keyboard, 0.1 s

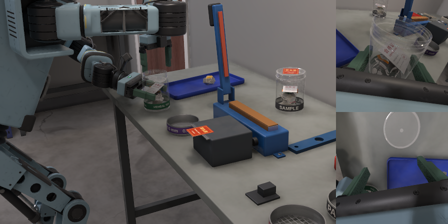R -68 441 1563, -1 100 -2, 73 2 69, 104. L -63 472 1364, 90 21 -39, -40 -1 -92, 81. Base. Camera 527, -2 37 93, 100 6 0

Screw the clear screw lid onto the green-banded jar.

R> a3 f7 w18 q8 L> x6
